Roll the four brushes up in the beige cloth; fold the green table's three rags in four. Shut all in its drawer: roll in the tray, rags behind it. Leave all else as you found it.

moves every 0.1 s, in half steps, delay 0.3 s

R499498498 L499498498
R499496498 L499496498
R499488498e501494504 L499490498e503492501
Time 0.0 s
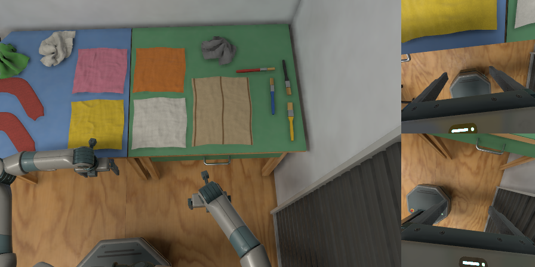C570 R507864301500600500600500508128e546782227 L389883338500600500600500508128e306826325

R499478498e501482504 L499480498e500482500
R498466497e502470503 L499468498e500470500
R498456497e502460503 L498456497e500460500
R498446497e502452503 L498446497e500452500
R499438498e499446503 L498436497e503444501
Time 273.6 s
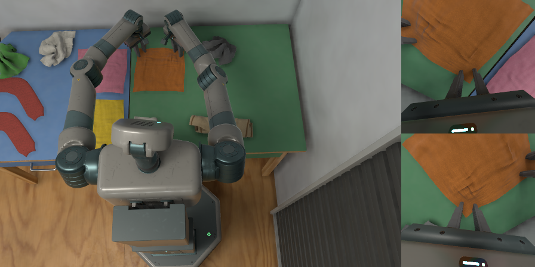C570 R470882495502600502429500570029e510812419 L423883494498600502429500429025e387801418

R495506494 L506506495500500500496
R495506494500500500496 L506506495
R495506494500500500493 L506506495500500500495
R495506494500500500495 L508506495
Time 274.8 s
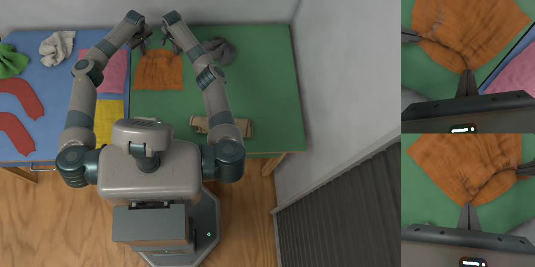C570 R468882494502600502429500570002e509812418 L425883494498600502430500429000e387801418

hold
L502506496500500500510
L498506498
L492506499500500500514
L488506499
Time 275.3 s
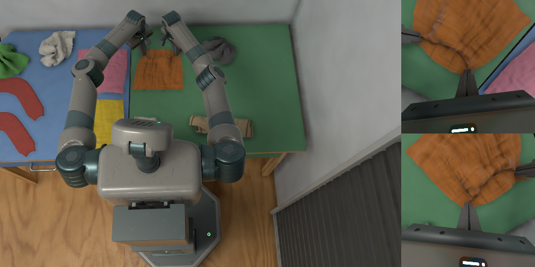C570 R467882494502600502429500570002e509813418 L425883494498600502430500429000e388801418

L484506500500500500511
L486506499
L488506499500500500510
L490506499
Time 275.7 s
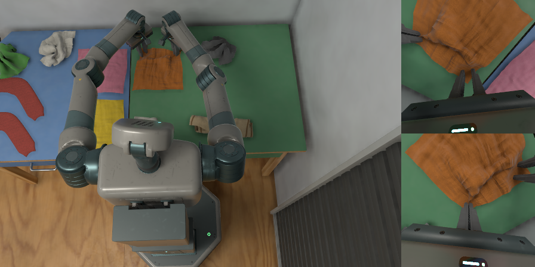C570 R467882494502600502429500570002e509813418 L425883494498600502430500429030e387801418

L492506499
L494506499496500496500
L496506498491500491500
hold
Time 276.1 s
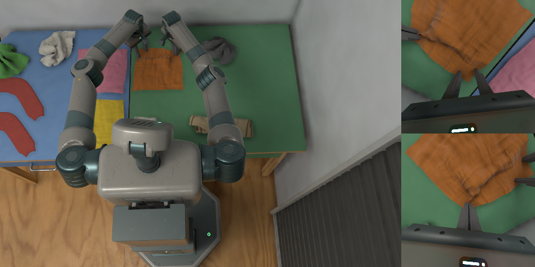C570 R467882494502600502429500570002e509813418 L423883494499600501430500429040e387801418

hold
hold
hold
L498498496
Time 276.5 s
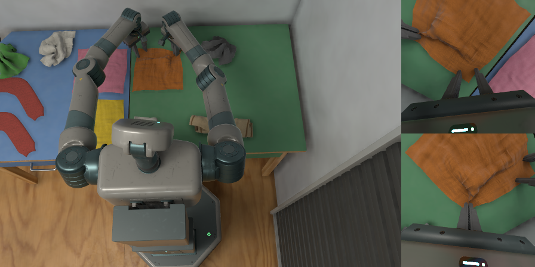C570 R467882494502600502429500570002e509813418 L423883495503600497430500429040e389800418

L498492496
L503490492
L509492489
L509496489
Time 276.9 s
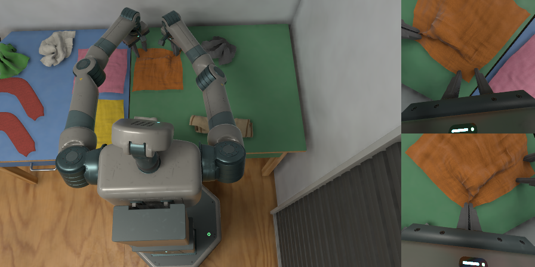C570 R467882494502600502429500570002e509813418 L423883495503600497430500429040e389800418

L507504491
L504508496
L502510498
hold
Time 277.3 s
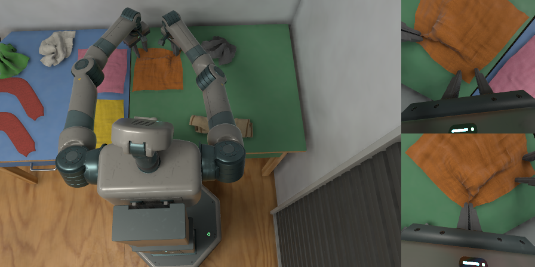C570 R467882494502600502429500570002e509813418 L424882494503600497430500429040e388801418

hold
L500506496500500500495
hold
hold
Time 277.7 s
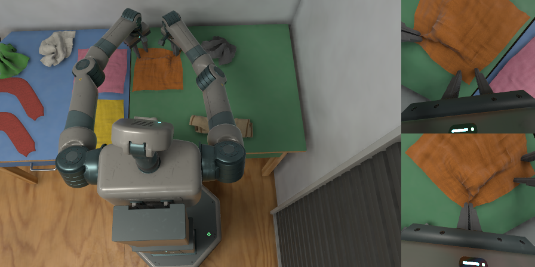C570 R467882494502600502429500570002e509813418 L424883494503600497430500429040e389801418

hold
L502506496500500500495
hold
L502506496500500500495
hold
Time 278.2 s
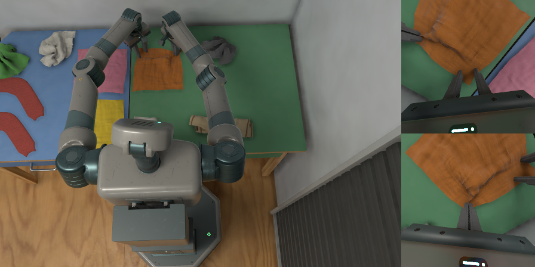C570 R467882494502600502429500570002e509813418 L424883494502600497430500429031e389801418

L502506496500500500496
hold
L501506494500500500494
hold
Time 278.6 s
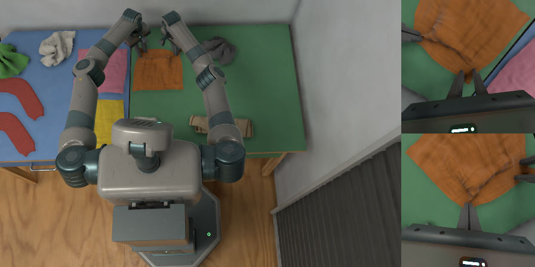C570 R467882494502600502429500570002e509813418 L424883494502600498430500429022e389801418

L501506494
hold
hold
L502506496498500498496
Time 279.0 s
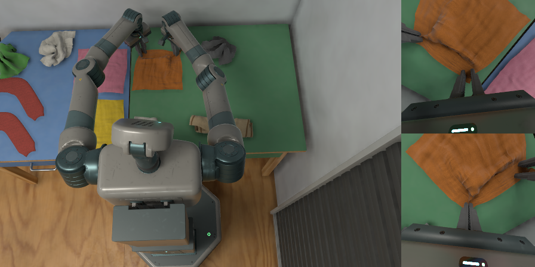C570 R467882494502600502429500570002e509813418 L425883494502600498430500429016e388801418

hold
L502506496
L501506494500500500500
L501506494500500500496
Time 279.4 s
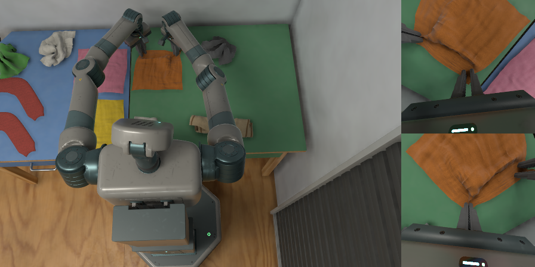C570 R467882494502600502429500570002e509813418 L425883494502600498430500429013e389801418

hold
hold
hold
L500506496500500500497
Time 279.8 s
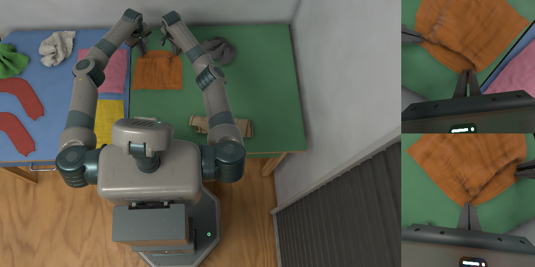C570 R467882494502600502429500570002e509813418 L425883493502600498430500429008e389801418

hold
L500506496500500500505
hold
L501506494498498500497
hold
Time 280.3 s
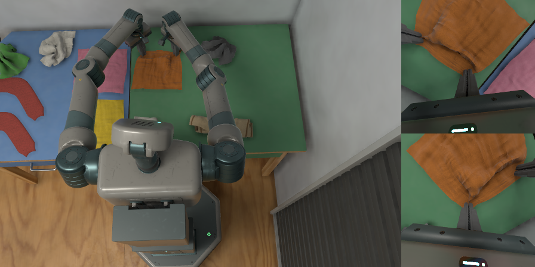C570 R467882494502600502429500570002e509813418 L425883493502600498429500429002e389801418

hold
L500506496500500500500
hold
hold
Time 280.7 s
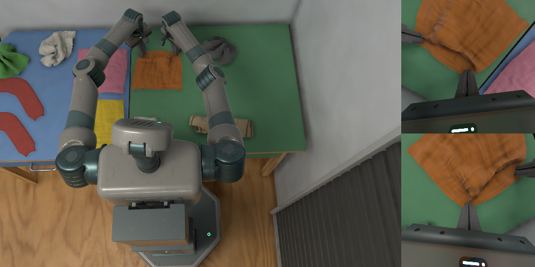C570 R467882494502600502429500570002e509813418 L425883493502600498430500429002e389801418

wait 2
R501494490506494499500 L499494488506508499500
R500482482512486501500 L498482480512514499500
R502470476518480500500 L497470474518520500500e414500484
R501460472520476500500 L499460472522522500500
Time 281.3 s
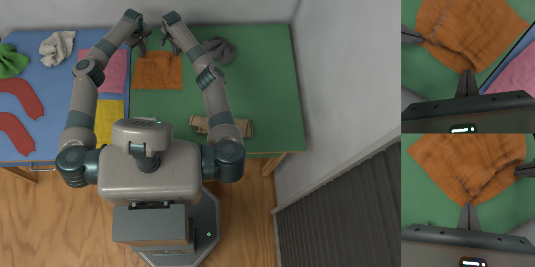C570 R467882494502600503428499570002e509813418 L425883493502600499429500429002e388801418

R501460470520476500500 L499458470522524500500
R499464470520476500500 L499462472522524500500
R499468474520476502500 L499466474522524500500
R499470474522474500500 L499470474522524500500
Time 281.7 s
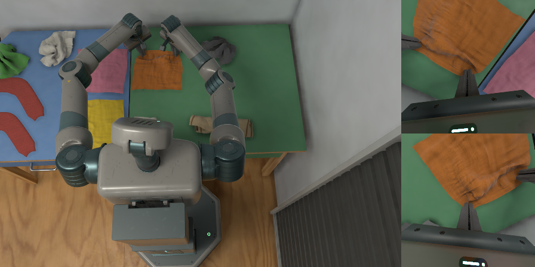C570 R467877490501599514420492560002e521821415 L425877489502599510421508439002e372801415

R501470474522474500500 L499468472522526500500
R499468472522474500500 L499468472524526500500
R499468472522472502500 L499468472524526500500
R499468472524472502500 L499468472526528499500
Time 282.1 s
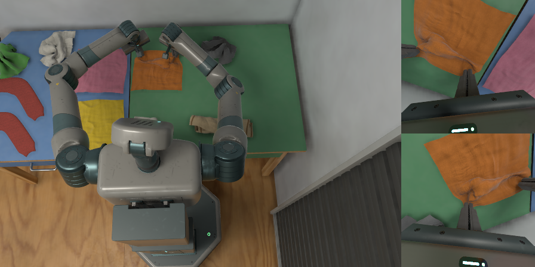C570 R467872486498596527412485546002e530825412 L425872485504597523414515452002e360801411

R499468472524472502500 L499468472526528499500
R499470472524472502500 L499468472526528499500
R499468472526470499500 L499470472526528499500
R499472472526470499500 L499472472526528499500
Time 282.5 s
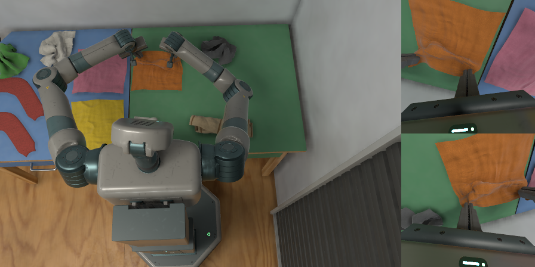C570 R467866481492591541406479527002e539828409 L424866480510592538407522471002e350800406

R499476472526470499500 L499474472526528501500
R501480472524472502500 L499478472526528501500
R501484472524472502500 L499484472526528501500
R499488472524472502500 L501488474526528499500
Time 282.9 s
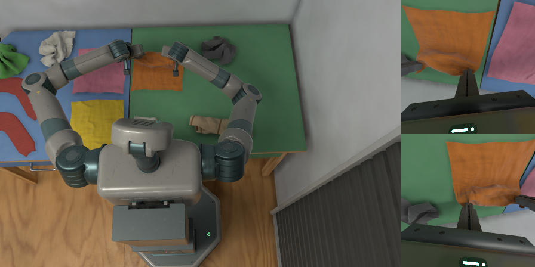C570 R466862477485585550403477510002e548829405 L424862477516587548404524487002e341800400

R499494474524472500500 L501492474526528499500
R499496474524474500500 L499496474524526500500
R499500474522474500500 L499502472524526500500
R499502474522474502500 L499502474524526500500
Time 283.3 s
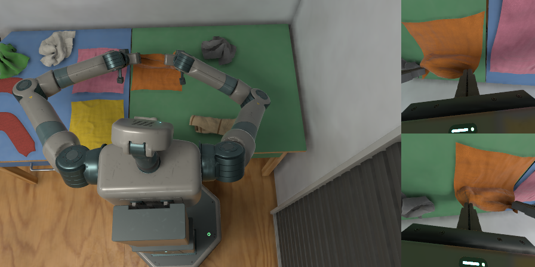C570 R466860473476577559403477491002e557831400 L424860473524579557403524507002e333802393

R501504474522474502500 L499504474524526500500
R499508472522474502500 L499506474524524500500
R499508474522474500500 L499508474524524500500
R499512474522474500500 L499512474524524500500
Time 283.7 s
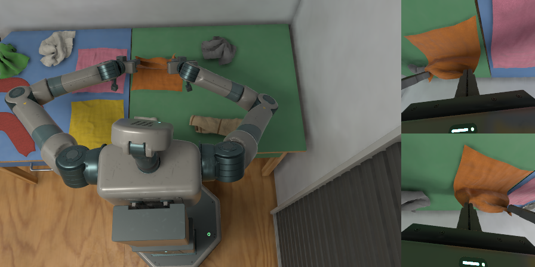C570 R466861469466568565406479472002e565833395 L424861468534569564406522526002e327804386

R499514474522474500500 L499514474522524500500
R500518476522476502500 L500516476522524500500
R502520476522476502500 L500520476522524500500
R500522476520478502500 L500522476522522500500
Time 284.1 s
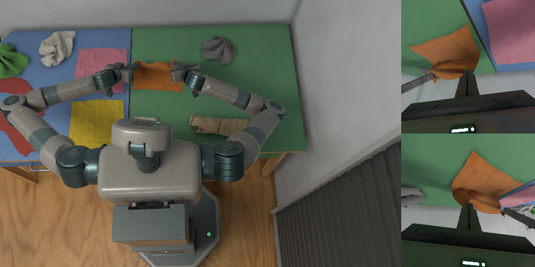C570 R466863465457561567411483458002e573834388 L423863465542562567410518540002e322807379

R502516482514484501500 L500516482516516500500
R501508488
L500502496
hold
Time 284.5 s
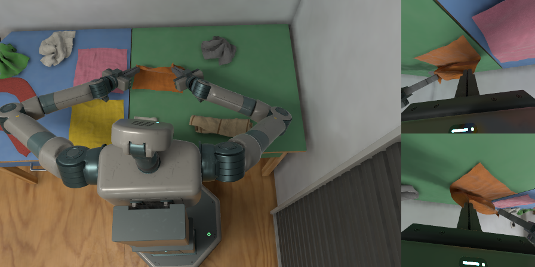C570 R466866461448553567417488446002e579835382 L423866461550554568416512552002e319810372

hold
hold
hold
hold
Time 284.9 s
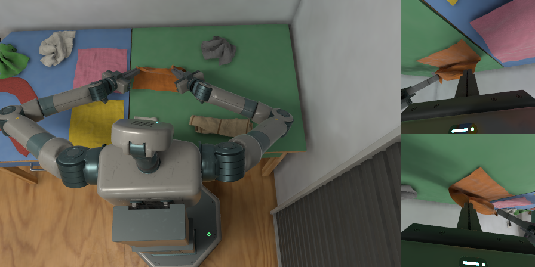C570 R466867461448552567418489444002e579835381 L423867461551553568416512554002e318811372

R498498500 L500496498
hold
hold
L500498498
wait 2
R503504486506496499500 L501504490506506499500
R505510473510494499500 L500510480510512499500
R508518463512492499500 L501516474512518499500
R508520461512492501500 L501518472514520499500
